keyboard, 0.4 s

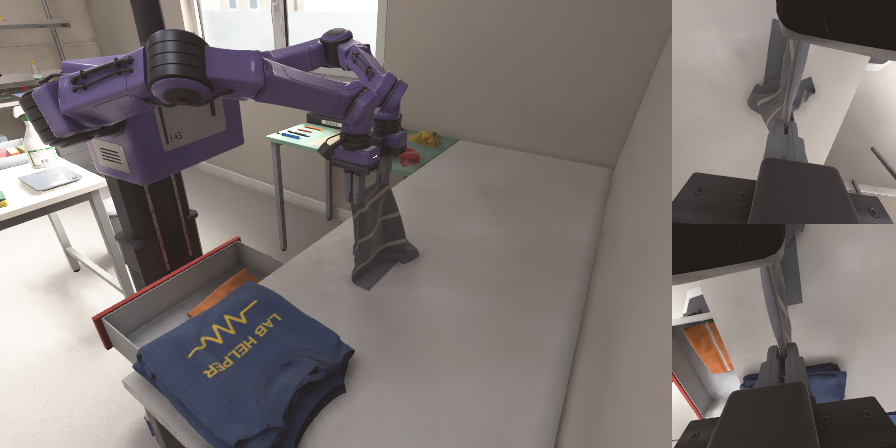R 44 383 778, 0 100 0, 81 0 -58, 9. L 121 382 887, 0 100 0, -82 0 58, 3. Base. Camera 1416, 0 50 86, 100 0 0

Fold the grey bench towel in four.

R> a30 f39 w19 x6 L> a31 f39 w18 x1
